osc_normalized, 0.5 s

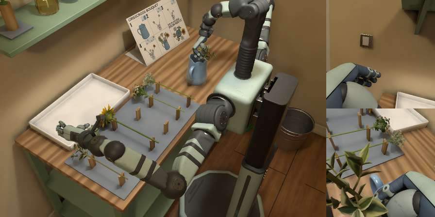R 352 -274 178, -57 21 -80, 76 51 -41, 1, tips 11 30 105, 20 42 105, 5 46 105, -9 34 54. L 498 504 298, 61 -62 -49, -77 -61 -19, 81, tips 13 10 103, 18 -89 104, 3 -89 105, -11 -90 102. Base. Camera -211 990 1184, 38 -59 -71, -84 -54 0

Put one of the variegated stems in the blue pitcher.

[0.000, 0.000, 0.000, 0.000, 0.000, 0.000, 0.72, -0.001, -0.042, -0.001, -0.002, 0.041, 0.004, 0.000, 0.042, 0.000, 0.000, 0.000, 0.000, 0.000, 0.000, 0.000, 0.000, 0.000, 0.000, -1.00, 0.000, 0.000, 0.000, 0.000, 0.000, 0.000, 0.000, 0.000, 0.000, 0.000, 0.000, 0.000, 0.000, 0.000, 0.000]
